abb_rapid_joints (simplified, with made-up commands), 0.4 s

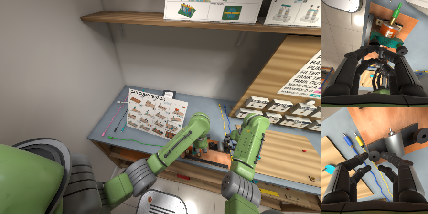R joints 20 -3 54 57 126 140 39, 499 -353 72, 0 0 -100, 39 92 0, 26, tips 18 -21 147, 18 21 147, -18 16 147, -18 -16 146. L joints -42 -10 65 64 58 -134 -72, 406 -141 142, 7 -25 -97, 97 23 1, 0, tips 18 4 145, 18 -5 146, -18 -5 146, -18 5 146. Torso joints 778. Base. Camera 107 18 764, 65 15 -74, 23 -97 0
T_ROB_R: MoveAbsJ [20.4,-2.6,54.2,57.1,126.4,139.7,38.8], v10, fine, tool0;
T_ROB_R: g_MoveTo 26.1;
T_ROB_R: Set_thumb [18.1,-21.1,146.9];
T_ROB_R: Set_index [18.4,21.0,146.7];
T_ROB_R: Set_middle [-18.4,16.3,146.7];
T_ROB_R: Set_ring [-18.4,-16.4,146.5];
T_ROB_L: MoveAbsJ [-41.7,-10.1,64.7,64.1,58.1,-134.0,-72.2], v10, fine, tool0;
T_ROB_L: g_MoveTo 0.0;
T_ROB_L: Set_thumb [18.4,4.3,145.4];
T_ROB_L: Set_index [18.4,-4.9,145.9];
T_ROB_L: Set_middle [-18.4,-5.0,145.7];
T_ROB_L: Set_ring [-18.4,5.0,145.7];
Set_torso [778.0];
Set_base [0.0,0.0,0.0];

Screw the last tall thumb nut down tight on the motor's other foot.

T_ROB_R: MoveAbsJ [21.7,-0.6,48.3,63.2,123.1,144.1,69.8], v80, fine, tool0;
T_ROB_R: g_MoveTo 6.1;
T_ROB_R: Set_thumb [18.4,-3.6,140.1];
T_ROB_R: Set_index [18.4,-2.9,136.7];
T_ROB_R: Set_middle [-18.4,-2.7,137.5];
T_ROB_R: Set_ring [-18.4,2.1,137.8];
T_ROB_L: MoveAbsJ [-41.5,-10.3,63.2,64.5,57.6,-132.5,-73.4], v20, fine, tool0;
T_ROB_L: Set_thumb [18.4,-12.7,137.0];
T_ROB_L: Set_index [18.4,21.8,131.4];
T_ROB_L: Set_middle [-18.4,18.7,131.7];
T_ROB_L: Set_ring [-18.4,-18.7,131.7];
